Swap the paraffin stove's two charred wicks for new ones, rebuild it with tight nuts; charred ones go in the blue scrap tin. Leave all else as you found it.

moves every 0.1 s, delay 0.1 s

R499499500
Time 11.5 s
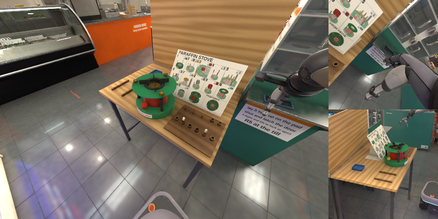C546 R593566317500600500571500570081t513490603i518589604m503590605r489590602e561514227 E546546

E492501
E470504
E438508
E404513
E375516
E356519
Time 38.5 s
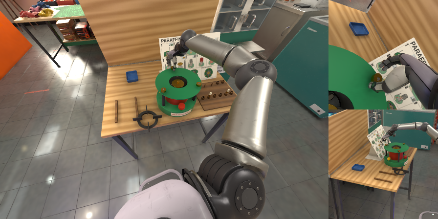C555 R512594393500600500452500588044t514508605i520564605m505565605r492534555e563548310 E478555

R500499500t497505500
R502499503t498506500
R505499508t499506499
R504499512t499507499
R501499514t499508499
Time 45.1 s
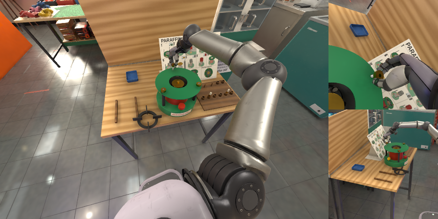C555 R514589390500600500452500588018t513520604i520550606m505552606r492536547e566546308 E478555

R531481481500499500500
R548491471
R561502464500498500500
R566508462
R567510461500498500500
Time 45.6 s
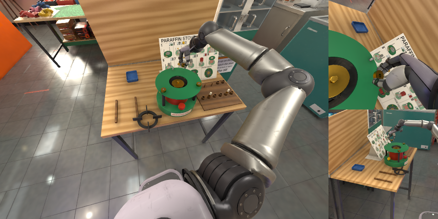C555 R529585382500600501451500587018t513520604i520550606m505552606r492537547e578547300 E478555

R566512461
R564517461499498500500
R562525463499498500500
R557537467
R551548470e517556460
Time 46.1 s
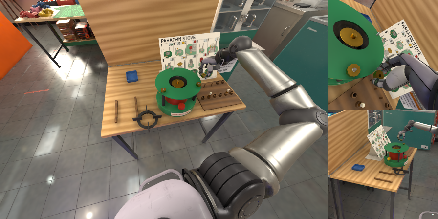C555 R555591367500600501449499586018t513520604i520550606m505552606r492537547e596565284 E478555

R547555473500499499500e511551461
R544559474500499499500e507546461
R542561476
R537563478499499500500
R527562484
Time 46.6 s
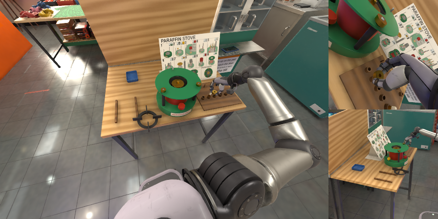C555 R573613357500600501448499585018t513520604i520550606m505552606r492537547e600586269 E478555

R515557490
R506545495e498512491
R502533498t500514497i499493498m500493497e498509495
R500519499t500505499i500498499m500498499
Rt500499500i500501500m500501500
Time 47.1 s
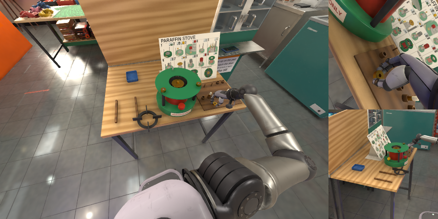C555 R578632354500600500447500585018t513520604i520550606m505552606r492537547e600593262 E478555

R499503500t500498500i500502500m500502500
Rt500497500i499503500m500503500
R499500500t500496500i500504500m500504500
Rt500493500i500512500m500510500r500498504
Rt500497500r500498505
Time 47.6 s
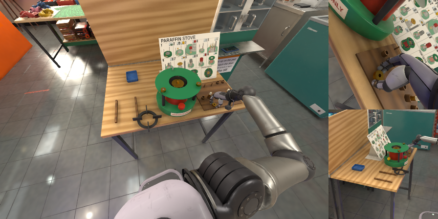C555 R579634354500600500447500585026t513516604i520554606m505556606r492537547e600594262 E478555

Rt500501500i500507499r500498506
Rt500502500r500499504
Rr500500503
Rr500500502
R499499501
hold
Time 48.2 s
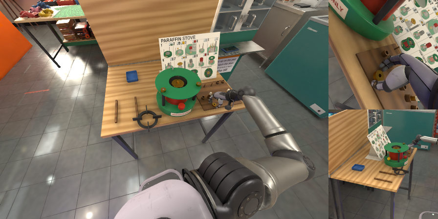C555 R578634354500600500447500585037t513515604i520564605m505564606r492534555e600594262 E478555

hold
hold
hold
R499486499
R498471499
R493453499
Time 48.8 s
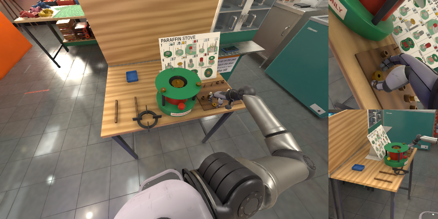C555 R578634354500600500447500585037t513515604i520564605m505564606r492534555e600593262 E478555

R486441499500501500500t500499500i500501500m500501499e502489507
R476436498500502500500e501488511
R468435497500503500500
R463436496500504499500
R461437496500505499500
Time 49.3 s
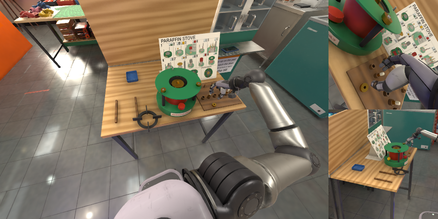C555 R573613354499600500449499586038t513514604i520565605m505565605r492534555e601589265 E478555

R459437496500505500500
R457440496500505500500
R448454495500505500500
R440470494500506500500
R432484494500507500500
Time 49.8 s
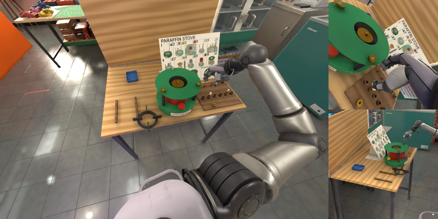C555 R554588352500600500455500589039t513514604i520565605m505565605r492534555e600579274 E478555

R428493493500508500500
R426497493500508501500
R425499493500509501500
R425499493500509501500
R426499493500508500500
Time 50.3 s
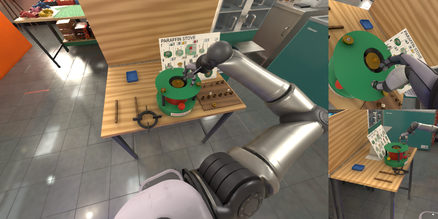C555 R529585350501600500464500593039t513514604i520565605m505565605r492534555e595564285 E478555

R429499493500508500500
R434499493500507500500
R447500494500506501500
R461500495500504501500
R477499497
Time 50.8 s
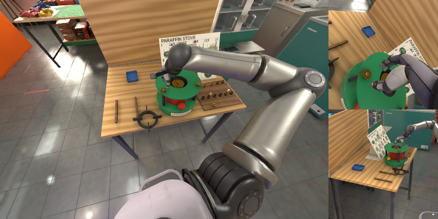C555 R503585348501600500474500597039t513514604i520565605m505565605r492534555e580545298 E478555

hold
R495499499
hold
hold
hold
R493500507
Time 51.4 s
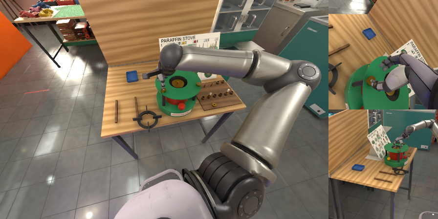C555 R497585347500600500476500597039t513514604i520565605m505565605r492534555e575542300 E478555

R487502514
R485513516e484501512
R487524513e486506512
R492528507
R498523502
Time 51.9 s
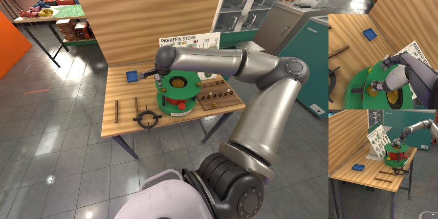C555 R493590352500600500476500597039t513514604i520565605m505565605r492534555e571542303 E478555

R505514495
R512507490
R516502490
R518501492
R518501498t495496500
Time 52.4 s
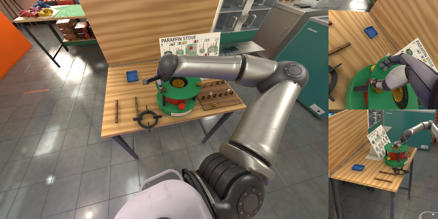C555 R496594350500600500476500597036t518516604i520565605m505565605r492534555e573544303 E478555

R517501504t493497500
R512500510t492499500
R508500514t492503500
R501499515t494507500
R495499514t497509500
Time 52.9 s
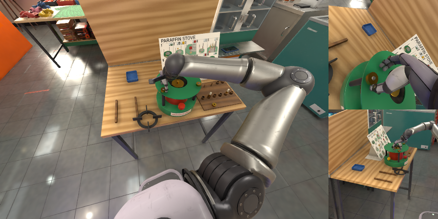C555 R501594352500600500476500597046t511506605i520565605m505565605r492534555e577546301 E478555

R488499510t501509500
R485499505t503506500
R484499499t505505500
R485500494t506501500
R488500489t507499500
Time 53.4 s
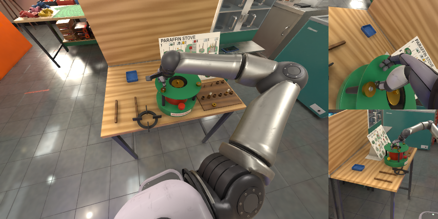C555 R497594356500600500476500597033t506519604i520565605m505565605r492534555e573545303 E478555

R492500485t508495501
R498500483t508492501
R504500483t506489501
R510500486t502487501e512508495
R514500491t498487501
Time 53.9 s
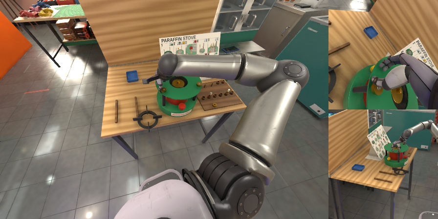C555 R496594351500600500476500597032t519520603i520565605m505565605r492534555e573544303 E478555

R515500498t496489501
R515500504t493493501
R512499509t491497500
R508499513t490502500
R501499514t492506500
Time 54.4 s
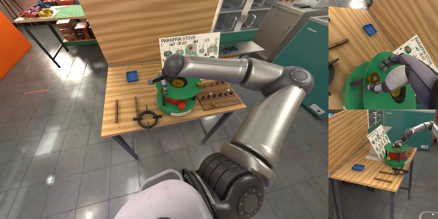C555 R500594351500600500476500597049t516503605i520565605m505565605r492534555e577547301 E478555

R495499514t495509500
R489499511t498511500
R485499506t502510500
R484499500t505510500
R484499495t508508500
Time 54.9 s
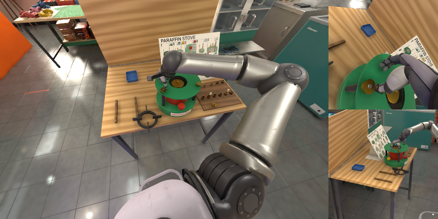C555 R498594356500600500476500597040t504513604i520565605m505565605r492534555e574546302 E478555

R487500489t509504500
R492500485t509499501
R498500483t508495501
R504500484t506491501
R510500487t503489501
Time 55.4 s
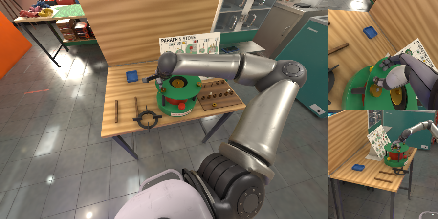C555 R495594353500600500476500597029t514524603i520565605m505565605r492534555e572544303 E478555

R513501490t499488501
R512500494t495488501
Rt493490501
Rt491493501
Rt490498500
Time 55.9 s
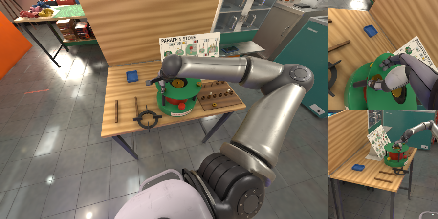C555 R498594350500600500476500597044t519509604i520565605m505565605r492534555e576545301 E478555

Rt491501500
Rt494504500
Rt497505500
Rt499506500
Rt500507499
R503500502t501507499
R506500506t501508499
